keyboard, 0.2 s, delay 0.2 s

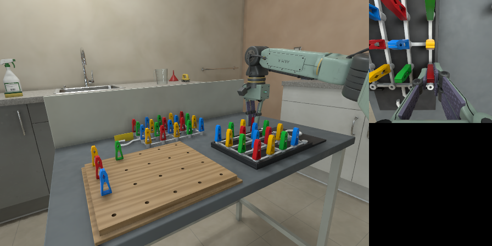R 265 216 751, 0 100 0, -50 0 87, 12. Camera 281, -1 27 96, 100 4 0

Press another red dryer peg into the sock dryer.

> f3 z21
